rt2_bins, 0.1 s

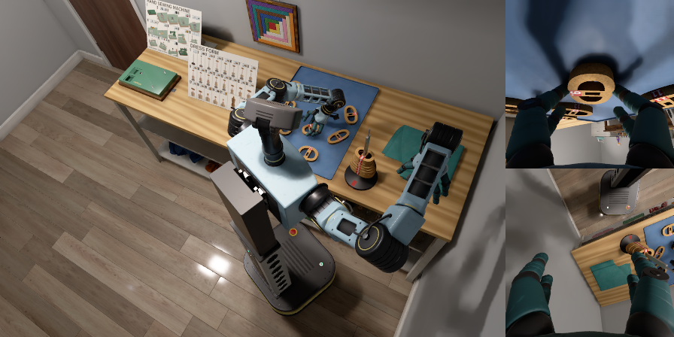R 332 -342 491, 0 0 -100, 0 100 0, 112, tips 19 -66 131, 19 66 131, -19 66 131, -19 -66 131. L 434 294 31, -50 31 -81, -52 -85 0, 54, tips 18 37 131, 19 -34 132, -19 -44 131, -19 45 131. Base. Camera -243 -554 1504, 19 49 -85, 79 -59 -16

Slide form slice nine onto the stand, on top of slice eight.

0 128 128 128 128 128 128 0 128 128 128 128 128 128 128 128 128 128 128 128 128 126 141 128 128 133 164 128 128 128 128 128 128 128 128 128 128 128 128 128 128 128
